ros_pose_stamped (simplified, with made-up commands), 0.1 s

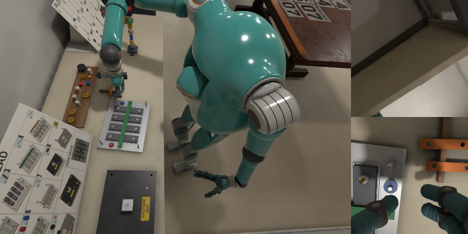R 401 -167 836, -1 -5 -100, -19 -98 5, 24, tips 0 -21 146, 12 20 147, -12 20 147. L 102 323 610, 97 -19 14, 7 81 58, 126, tips 0 75 145, 12 -74 147, -12 -74 147. Base. Camera 381 390 1544, -24 -44 -86, -95 29 12
right_pose: {position: {x: 0.4012, y: -0.1668, z: 0.8359}, orientation: {x: 0.995, y: -0.096, z: -0.002, w: 0.026}}
right_gripper: {position: 0.0244}
right_thumb: {thumb_x: 0.0000, thumb_y: -0.0211, thumb_z: 0.1458}
right_index: {index_x: 0.0115, index_y: 0.0203, index_z: 0.1469}
right_middle: {middle_x: -0.0115, middle_y: 0.0204, middle_z: 0.1467}
left_pose: {position: {x: 0.1018, y: 0.3226, z: 0.6099}, orientation: {x: 0.261, y: 0.601, z: 0.165, w: 0.737}}
left_gripper: {position: 0.1261}
left_thumb: {thumb_x: 0.0000, thumb_y: 0.0751, thumb_z: 0.1454}
left_index: {index_x: 0.0115, index_y: -0.0741, index_z: 0.1465}
left_middle: {middle_x: -0.0115, middle_y: -0.0741, middle_z: 0.1465}
base: {forward: 0.0000, left: 0.0000, turn_left: 0.000}

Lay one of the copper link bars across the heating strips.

right_pose: {position: {x: 0.3989, y: -0.1997, z: 0.8359}, orientation: {x: 0.995, y: 0.096, z: -0.001, w: 0.027}}
right_gripper: {position: 0.0246}
right_thumb: {thumb_x: 0.0000, thumb_y: -0.0209, thumb_z: 0.1459}
right_index: {index_x: 0.0115, index_y: 0.0198, index_z: 0.1468}
right_middle: {middle_x: -0.0115, middle_y: 0.0199, middle_z: 0.1467}
base: {forward: 0.0001, left: 0.0001, turn_left: 0.000}
